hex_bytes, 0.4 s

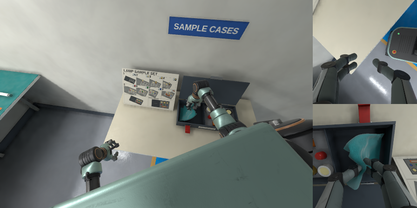R 252 769 461, 0 100 0, -99 0 15, 0, tips 0 -12 145, 12 4 146, -12 3 147. L -253 785 176, 10 93 35, 45 27 -85, 36, tips 0 27 145, 12 -26 147, -12 -26 147. Base. Head -20 57. Camera 887, 0 84 54, 100 0 0

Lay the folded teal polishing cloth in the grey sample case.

801679A0C800800800FFF8008008008008008008008008008048017FF800800800B65800800800800800800800800800800800800800800
